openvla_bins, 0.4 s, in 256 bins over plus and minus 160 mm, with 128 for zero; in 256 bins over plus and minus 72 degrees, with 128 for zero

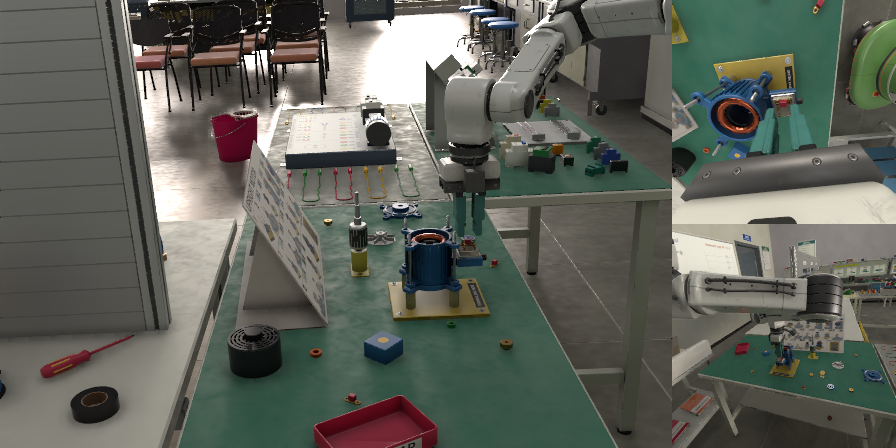R 231 6 1336, 5 94 35, 100 -7 5, 20. Base. Camera 1369, -5 -93 -36

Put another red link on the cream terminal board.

152 112 165 127 99 117 78 128 128 128
